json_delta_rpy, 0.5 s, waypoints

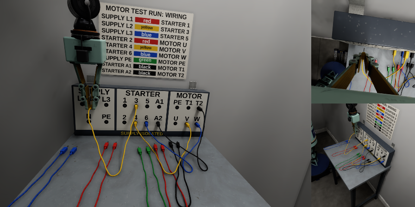R 657 -205 169, 13 6 -99, 41 -91 0, 12. Base. Camera 155 -617 337, 93 27 -24, 29 -95 7

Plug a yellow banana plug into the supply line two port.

{"arm": {"position": {"x": 10.3, "y": 4.8, "z": 0.3}, "rotation": {"roll": -0.1, "pitch": -0.1, "yaw": 0.1}, "grip": 0.00}}
